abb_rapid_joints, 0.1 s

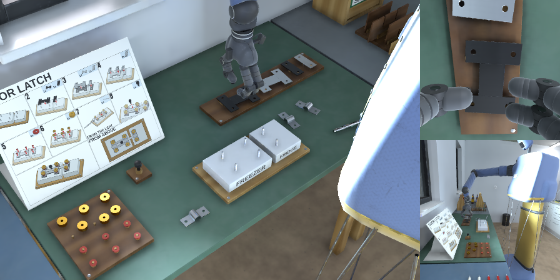R joints 86 54 -122 109 -57 -14 -13, 623 -369 66, 1 0 -100, -90 43 -1, 36, tips 0 -30 158, 15 28 160, -15 28 160. Torso joints 877. Base. Camera 48 766 1111, 36 -61 -71, -86 -52 1
MoveAbsJ [86.1,53.9,-121.8,109.0,-56.9,-13.5,-12.8], vmax, fine, tool0;
g_MoveTo 35.6;
Set_thumb [0.0,-30.0,158.5];
Set_index [15.2,28.1,160.0];
Set_middle [-15.2,28.1,160.0];
Set_torso [877.1];
Set_base [0.0,0.0,0.0];

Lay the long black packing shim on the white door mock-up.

MoveAbsJ [84.8,53.5,-121.8,108.3,-55.9,-14.1,-13.3], vmax, fine, tool0;
g_MoveTo 35.8;
Set_thumb [0.0,-29.8,158.4];
Set_index [15.2,28.2,159.7];
Set_middle [-15.2,28.2,159.7];
Set_base [-0.2,0.2,0.0];
